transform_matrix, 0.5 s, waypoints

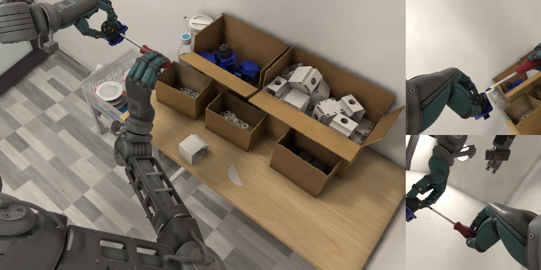R 506 -82 1018, 95 16 28, -29 4 96, 18, tips 16 31 124, 21 64 125, 4 64 125, -12 61 121. L 508 91 1031, 55 -1 -83, -83 3 -55, 27, tips 15 -25 124, 23 -67 125, 6 -67 125, -11 -44 56. Base. Camera 91 -573 1579, 46 39 -80, 65 -76 0
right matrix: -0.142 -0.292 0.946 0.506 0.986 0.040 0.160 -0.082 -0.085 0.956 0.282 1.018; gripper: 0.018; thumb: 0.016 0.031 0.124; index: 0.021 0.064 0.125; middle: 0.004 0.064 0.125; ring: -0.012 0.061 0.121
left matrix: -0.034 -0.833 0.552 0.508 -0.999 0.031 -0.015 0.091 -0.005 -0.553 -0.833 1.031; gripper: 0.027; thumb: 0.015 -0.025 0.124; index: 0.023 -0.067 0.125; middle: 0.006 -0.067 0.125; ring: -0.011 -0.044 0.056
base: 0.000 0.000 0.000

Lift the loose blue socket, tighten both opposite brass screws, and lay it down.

right matrix: -0.125 -0.462 0.878 0.506 0.986 0.039 0.161 -0.076 -0.109 0.886 0.451 1.018; gripper: 0.003; thumb: 0.016 0.057 0.113; index: 0.021 0.047 0.119; middle: 0.004 0.057 0.122; ring: -0.012 0.058 0.119
left matrix: -0.032 -0.911 0.412 0.509 -0.999 0.026 -0.019 0.091 0.006 -0.412 -0.911 1.031; gripper: 0.012; thumb: 0.017 -0.046 0.118; index: 0.023 -0.057 0.122; middle: 0.006 -0.058 0.122
